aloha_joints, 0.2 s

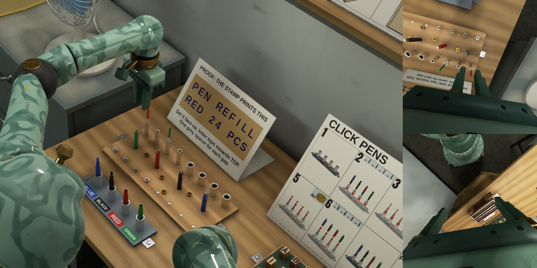R joints 128 12 -97 113 144 -95 125, 349 7 244, 0 0 -100, 0 100 0, 110. L joints 65 88 -51 65 126 -116 45, 363 692 157, -1 -1 -100, -50 87 0, 22. Torso joints 291. Base. Camera 166 -478 1159, 22 70 -68, 97 -21 10
[1.129, 1.544, -0.887, 1.142, 2.208, -2.032, 0.792, 0.20, 2.226, 0.216, -1.695, 1.970, 2.512, -1.653, 2.179, 1.00, 0.291, 0.000, 0.000, 0.000]

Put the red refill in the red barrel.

[1.182, 1.409, -0.844, 0.931, 2.079, -2.060, 0.698, 0.20, 2.226, 0.216, -1.695, 1.971, 2.513, -1.653, 2.179, 1.00, 0.291, 0.000, 0.000, 0.000]
